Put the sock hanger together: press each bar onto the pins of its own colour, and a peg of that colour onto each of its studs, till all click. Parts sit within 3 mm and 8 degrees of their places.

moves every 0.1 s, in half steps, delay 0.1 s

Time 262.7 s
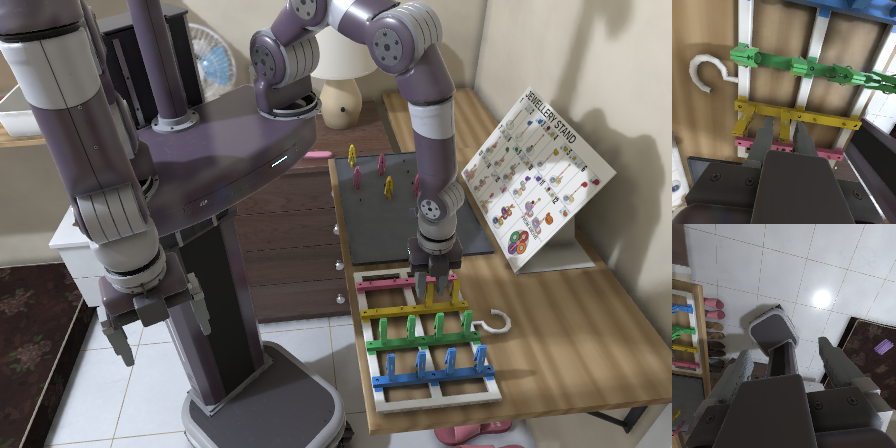C539 R442635354500600500411500454094e433510371 L546683419500600500400500492030e528560433

L496478513
L496464529500498500500
L492464563500486500500
L489472592500472500500
L489484600500464500500
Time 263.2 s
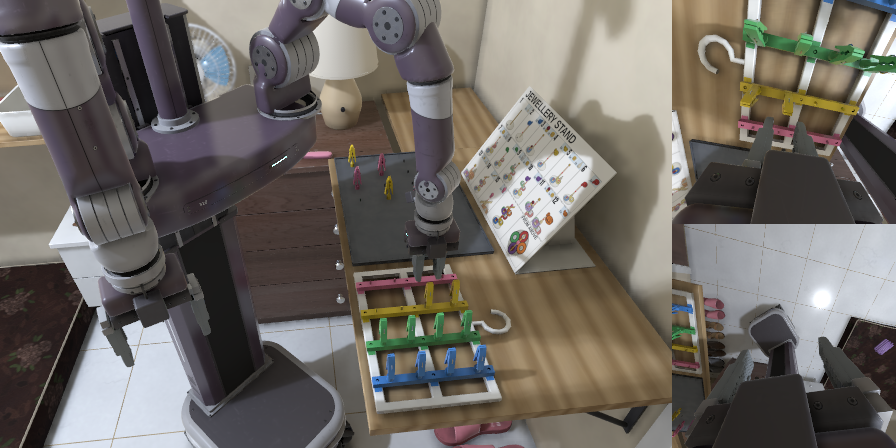C539 R441635354500600500411500454094e433510371 L545676428500600499401500485030e528553438

L488492596500462500500
L489498590500460502500
L490500583500460502500
L491502581502460500500
L489502578502460500500e530496547
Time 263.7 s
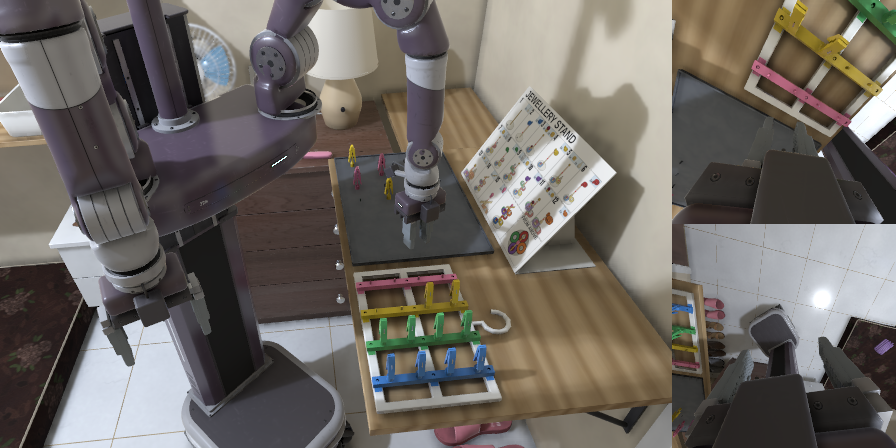C539 R442635355500600500411500454094e433510371 L543675452500600499414500450030e531549457

Re505498495 L488502576500458500500e542498547
L490504573500460500500e539500552
L489506571500460500500e524504559
L491502571500460500500e506502562
L490500573500458500500e502502565
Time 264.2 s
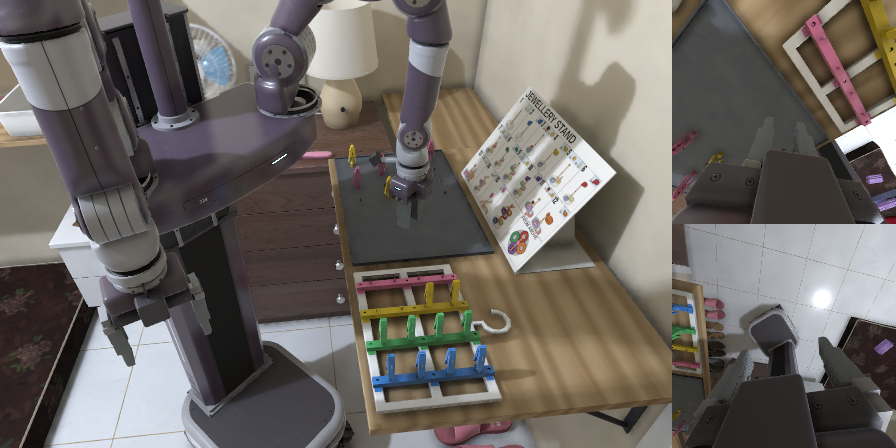C539 R442635355500600500411500454094e433510370 L541676469500600499434500425030e537549468

Re497502507 L490500573502458500500e502502565
L490502573502460500500
L492502573502460500500
L492500577500460500500
L491502579500458502500
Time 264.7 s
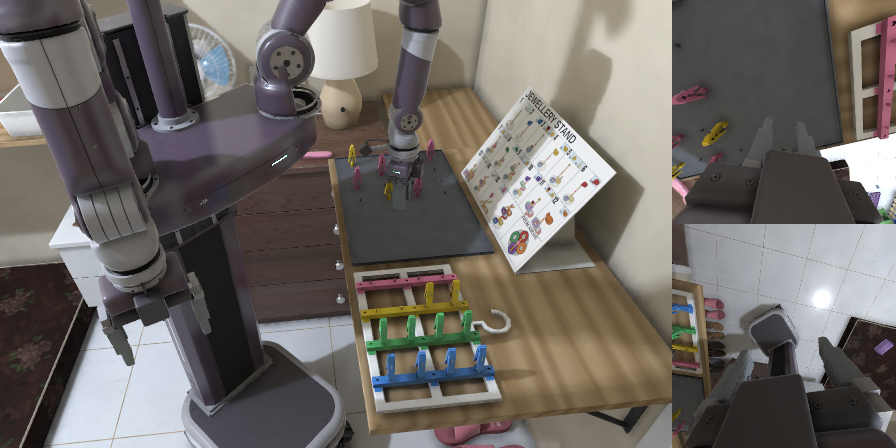C539 R442635355500600500411500454094e433510371 L538676490501600499469500405030e537549489

L490502583502460502500
L489502588502460500500
L488502594502460500500
Re500500498 L488502596500462500500e453508564
Re499500496 L490502583500474500500e452510544
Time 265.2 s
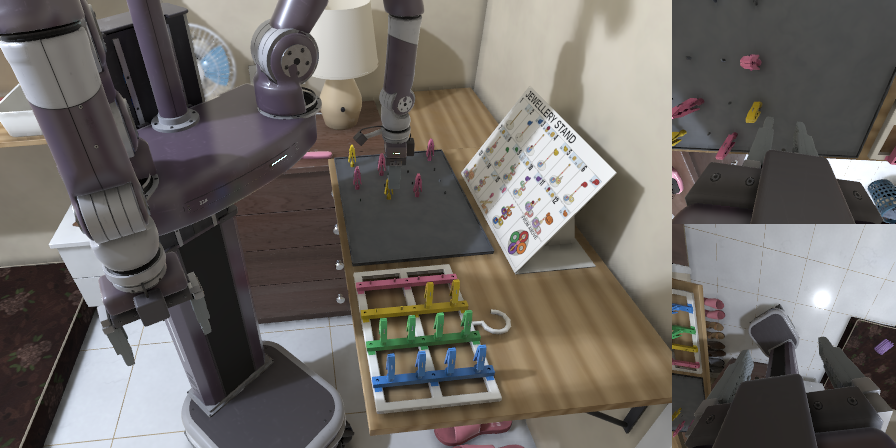C539 R442635355500600500411500454094e433510370 L536677513500600500503500400030e529550508

L493500560e470508532
L494500532502496500500e490504522
Le500502508
hold
hold
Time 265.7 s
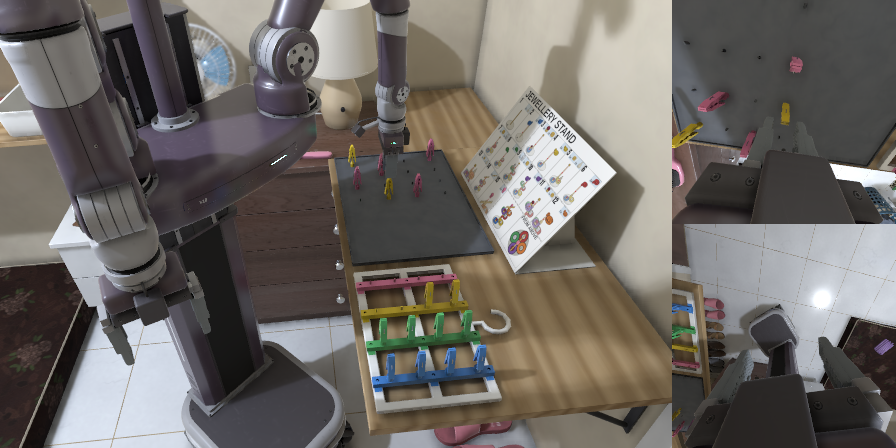C539 R442635355500600500411500454094e433510370 L535677521500600500509500400030e525551512

L498510500500502500500
Re502500500 L498524500e500528500
Re500500498 L498536500e498538498
Re500500498 L500538500e495540497
L498530498500502500500e498532498
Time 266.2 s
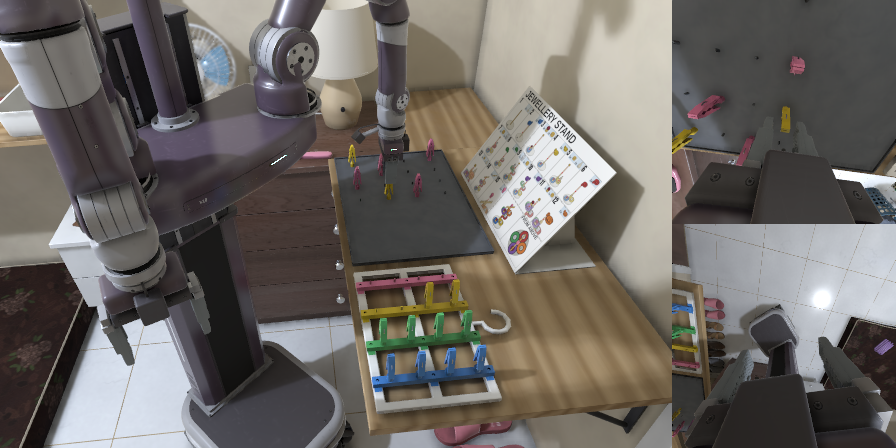C539 R442635355500600500411500454094e433510370 L535683521500600500508500400030e525556512

Re498502502 L498520498e495522497
hold
hold
L498500498
hold
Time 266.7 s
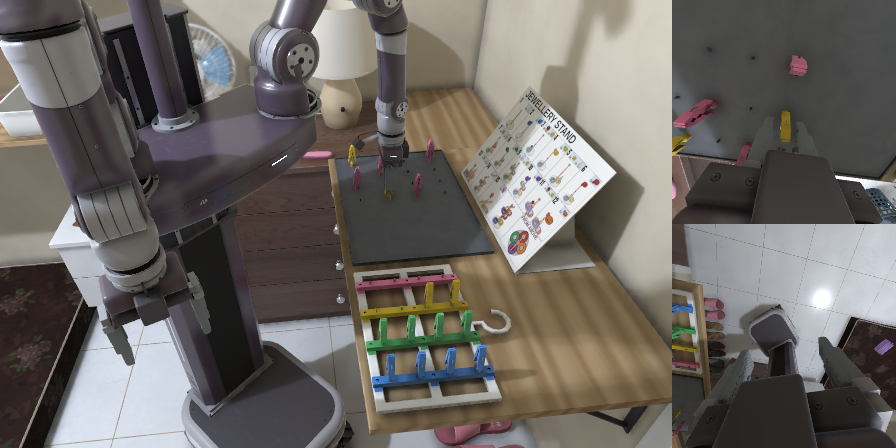C539 R442635355500600500411500454094e433510371 L535687521500600500507500400030e524561512

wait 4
L500498498
hold
L498498498
hold
hold
L500498500500500500470
hold
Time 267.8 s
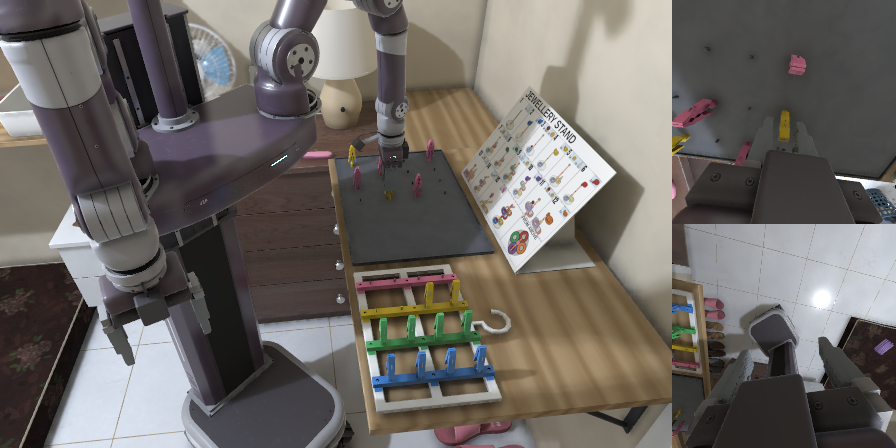C539 R442635355500600500411500454094e433510371 L535687520500600500507500400025e524561512

hold
hold
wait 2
L498480498
L497464494
L498460470500504500500
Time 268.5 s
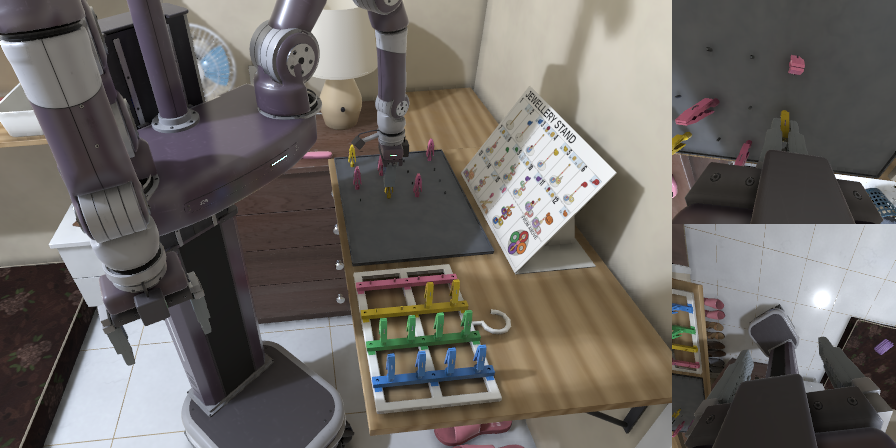C539 R442635355500600500411500454094e433510371 L535683520500600500507500400011e524558511

L498466439500512500500e499466455
L498472417500522500500e493474432
L496478405500532500500e491480424
L496484405498538500500e498484429
L497488411498538500500e506486436
